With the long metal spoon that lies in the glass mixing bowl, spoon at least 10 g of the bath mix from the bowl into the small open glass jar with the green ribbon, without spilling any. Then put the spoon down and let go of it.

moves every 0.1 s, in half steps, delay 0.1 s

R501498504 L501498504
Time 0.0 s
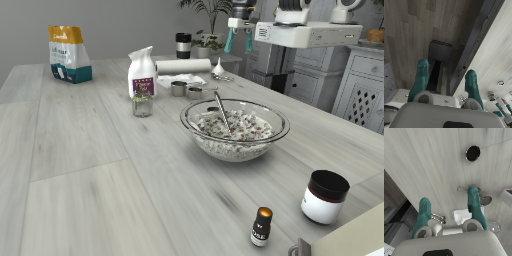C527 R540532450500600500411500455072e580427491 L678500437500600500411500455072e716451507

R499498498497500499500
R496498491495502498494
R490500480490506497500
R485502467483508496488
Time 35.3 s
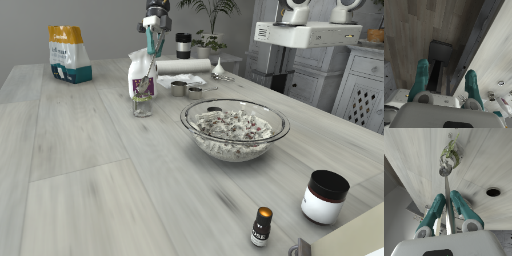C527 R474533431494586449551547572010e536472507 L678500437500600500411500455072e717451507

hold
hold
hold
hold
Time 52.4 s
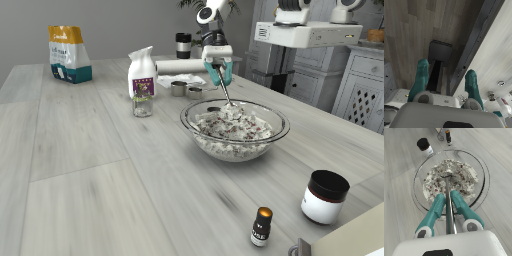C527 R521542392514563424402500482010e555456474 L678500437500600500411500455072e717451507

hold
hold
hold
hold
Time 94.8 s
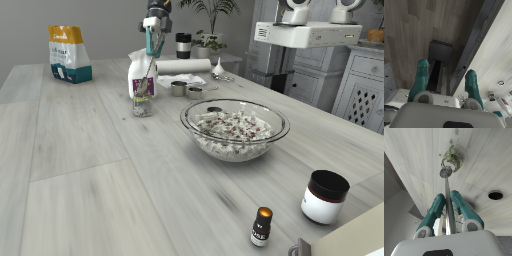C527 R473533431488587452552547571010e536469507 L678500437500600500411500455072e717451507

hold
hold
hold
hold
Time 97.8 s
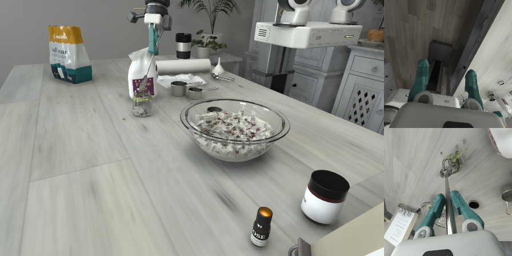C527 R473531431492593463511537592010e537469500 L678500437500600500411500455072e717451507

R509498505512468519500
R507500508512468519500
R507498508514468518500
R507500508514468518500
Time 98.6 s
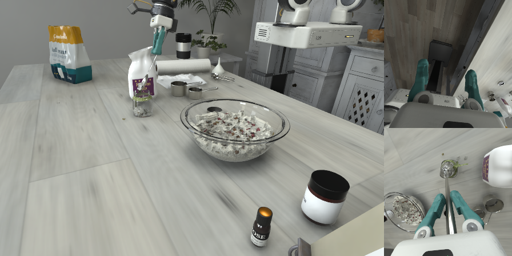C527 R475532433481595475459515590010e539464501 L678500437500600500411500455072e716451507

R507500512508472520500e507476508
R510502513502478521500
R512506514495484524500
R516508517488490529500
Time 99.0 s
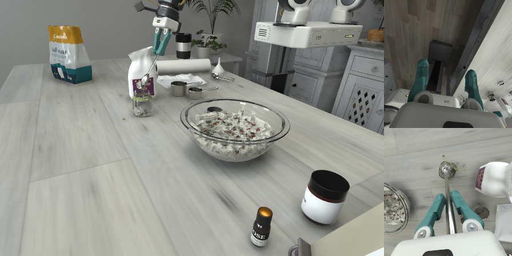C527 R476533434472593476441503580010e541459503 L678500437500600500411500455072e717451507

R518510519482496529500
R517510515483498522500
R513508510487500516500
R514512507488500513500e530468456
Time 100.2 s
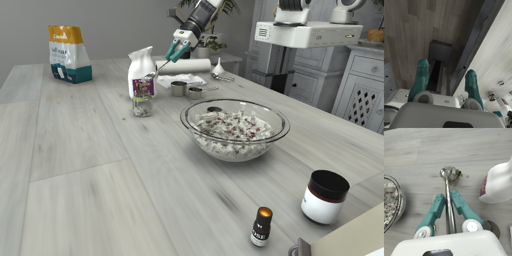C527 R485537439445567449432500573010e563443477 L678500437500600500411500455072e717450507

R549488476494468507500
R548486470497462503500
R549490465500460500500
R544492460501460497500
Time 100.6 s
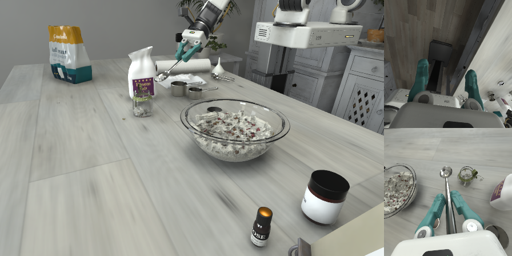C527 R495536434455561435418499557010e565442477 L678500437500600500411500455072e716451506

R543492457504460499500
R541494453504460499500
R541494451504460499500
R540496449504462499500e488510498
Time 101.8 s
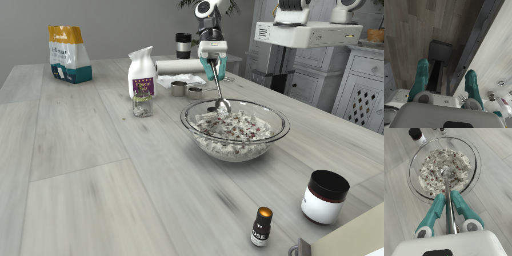C527 R519542400512571430401500484010e560453470 L678500437500600500411500455072e717451507

R515538464500492500500
R511534470
R509532475498500501500
R506528483
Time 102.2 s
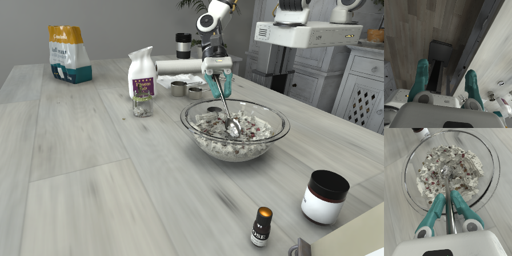C527 R522551391516572433403501477010e559462465 L678500437500600500411500455072e717450507

R504522490501500502500
R504516494505500502500
R504514499510500503500
R504510499510500503500
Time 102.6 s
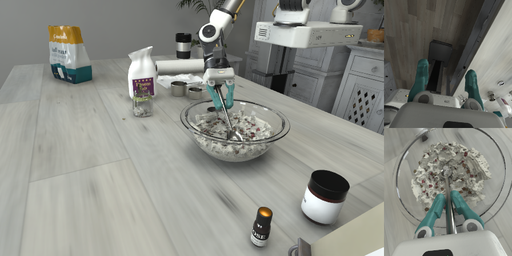C527 R523557388516573434403500477010e559467463 L678500437500600500411500455072e717450507

R503508501508500503500
R503506501505500502500
R503504503504500500500
R501500504
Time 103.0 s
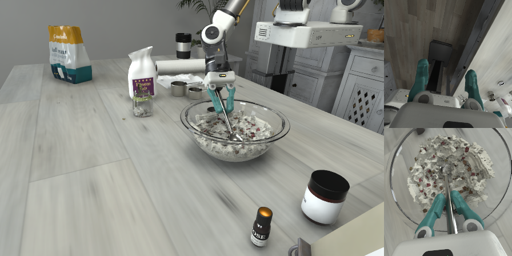C527 R523559387515577438403500476010e561469461 L678500437500600500411500455072e717450507

hold
hold
R501498502500500500525
hold
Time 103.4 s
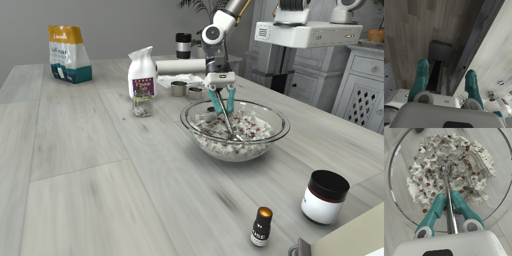C527 R523559387515578439403500476010e561469460 L678500437500600500411500455072e717450507

hold
hold
hold
hold
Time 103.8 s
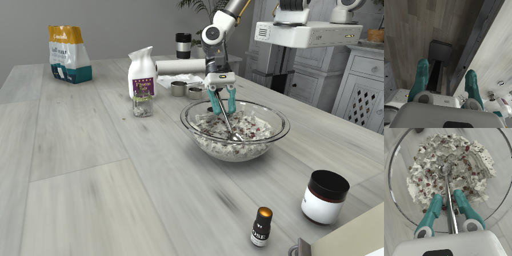C527 R523559387515578439403500476034e561469460 L678500437500600500411500455072e717450507

R500496504
R500492506
R500486511
R497476514
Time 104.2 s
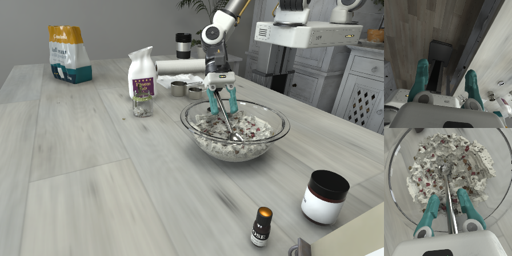C527 R523559388515578439403500476035e561469460 L678500437500600500411500455072e717450507

R497466520500500500503
R495452526
R494440533500500500521
R493428537
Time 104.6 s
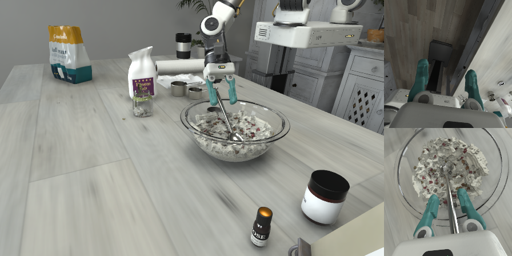C527 R522553391515578439403500477038e562462463 L678500437500600500411500455072e717450507

R493420537500500500520
R495424535e509450533
R494434533e502458536
R496452523e502472527
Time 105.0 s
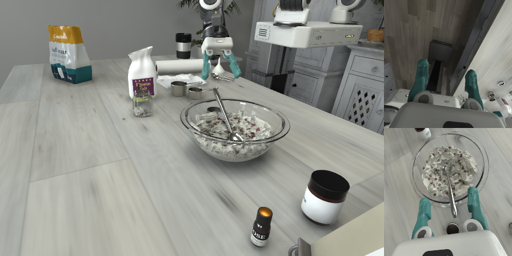C527 R521538398514578439403500477072e564451469 L678500437500600500411500455072e717451507

R498468516
R500484506
hold
hold
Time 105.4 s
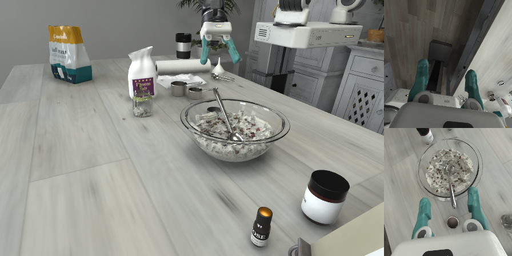C527 R520531401514578439403500477072e565446473 L678500437500600500411500455072e716451506

hold
hold
hold
R501496504
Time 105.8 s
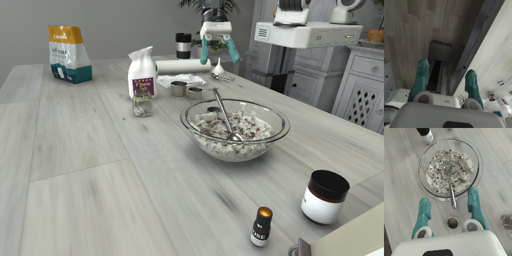C527 R520531401515578439403500477072e564446473 L678500437500600500411500455072e716451507

hold
hold
hold
hold
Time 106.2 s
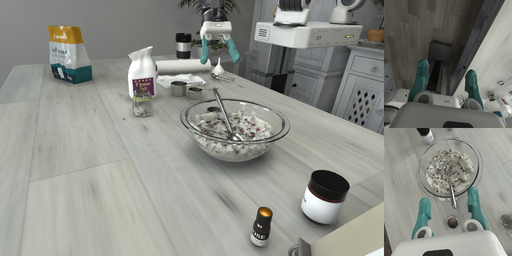C527 R520531401515578439403500477072e565446473 L678500437500600500411500455072e716451507

hold
hold
hold
hold
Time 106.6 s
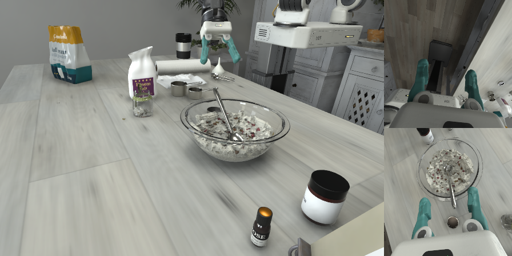C527 R520531401515578439403500477072e565446473 L678500437500600500411500455072e716451507

hold
hold
hold
hold
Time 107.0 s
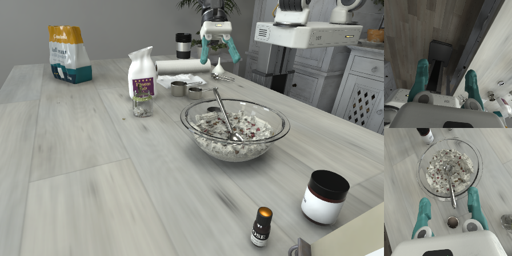C527 R520531401515578439403500477072e565446473 L678500437500600500411500455072e716451507

done
